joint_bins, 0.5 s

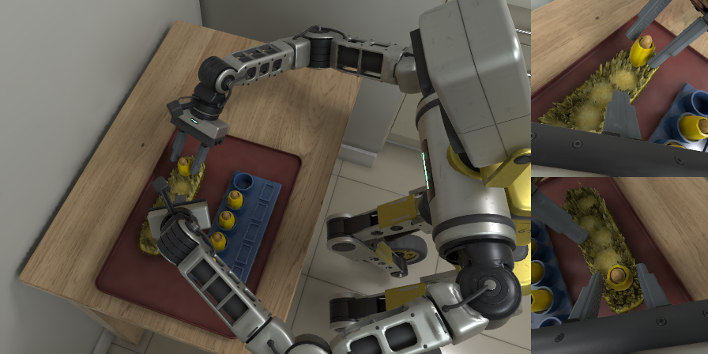R joints 66 34 -54 87 -103 71 -14, 576 -95 829, 35 53 -77, 84 -55 0, 44. L joints 74 24 -68 72 -83 61 -37, 578 -2 823, 18 -70 -69, -97 -24 -1, 0. Torso joints 240. Base. Camera 398 430 1725, 0 -48 -88, -100 -3 2

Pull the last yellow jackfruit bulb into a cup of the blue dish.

127 128 129 127 129 127 127 54 128 128 128 128 128 128 128 0 128 128 128 128
